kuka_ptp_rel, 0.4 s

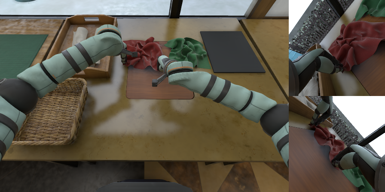R joints 62 38 -54 96 32 -71 81, 640 -69 11, 31 6 -95, 93 20 32, 0, tips 13 40 103, 18 45 106, 4 40 104. L joints 76 34 -53 75 61 -83 76, 683 92 26, 0 0 -100, -100 5 0, 0, tips 13 -33 106, 19 -41 105, 5 -39 106. Torso joints 143. Base. Head 0 43. Camera 208 0 486, 52 0 -85, 0 -100 0

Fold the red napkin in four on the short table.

R: PTP_REL {A1 -3.19, A2 0.23, A3 1.55, A4 4.96, A5 -0.83, A6 -6.81, A7 4.63}
R: GRIP(0.1)
L: PTP_REL {A1 0.02, A2 -0.03, A3 0.00, A4 -0.08, A5 0.01, A6 0.03, A7 -0.05}
